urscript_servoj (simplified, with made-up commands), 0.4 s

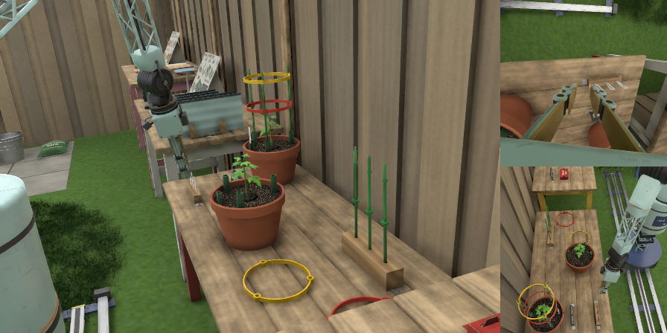R joints 41 54 111 22 -1 38, 631 -532 171, 19 -18 -96, 96 -18 23, 35. Torso joints 149. Base. Camera -845 -318 699, 90 -28 -35, -32 -94 -8
servoj([0.7212, 0.9456, 1.9446, 0.3804, -0.0172, 0.6665])
rq_move(204)
set_torso([0.149])
set_base([0.000, 0.000, 0.0000])

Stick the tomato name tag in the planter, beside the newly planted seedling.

servoj([0.7131, 0.9688, 1.8191, 0.1743, 0.1464, 0.8352])
set_base([0.000, 0.000, 0.0004])
